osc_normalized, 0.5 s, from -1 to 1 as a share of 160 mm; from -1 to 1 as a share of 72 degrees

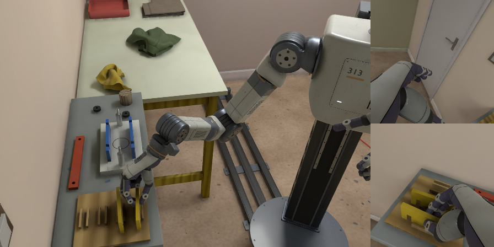R 524 -504 55, 40 19 -90, 56 -83 7, 5, tips 17 39 123, 22 60 124, 5 58 122, -10 40 66, -21 39 60. L 434 -48 358, 36 -75 -56, -91 -42 -3, 96, tips 15 12 123, 21 -106 124, 4 -106 125, -13 -107 122, -28 -104 102. Base. Camera 999 -171 811, -71 -29 -64, -38 92 1

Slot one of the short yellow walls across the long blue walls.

[-0.069, -0.052, 0.175, -0.006, -0.001, -0.048, 1.00, 0.000, 0.000, 0.000, -0.001, -0.009, -0.006, 0.000, 0.000, 0.000, 0.000, 0.000, 0.000, 0.000, 0.000, 0.000, 0.000, 0.000, 0.000, 0.000, 0.000, 0.000, -1.00, 0.000, 0.000, 0.000, 0.000, 0.000, 0.000, 0.000, 0.000, 0.000, 0.000, 0.000, 0.000, 0.000, 0.000, 0.000, 0.000, 0.000, 0.000]
